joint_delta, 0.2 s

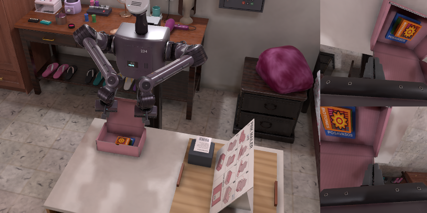R joints 129 2 -136 87 -69 58 -37, 453 -93 165, -34 -17 -93, 27 -96 8, 2. L joints 123 25 -124 93 -70 49 -14, 455 113 166, -33 -14 -93, 22 -97 7, 2. Torso joints 729. Base. Camera 1872 487 1450, -76 -16 -63, -21 98 1

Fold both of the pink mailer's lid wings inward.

R516415479490503506416498 L481583530537516470587498 B500500500
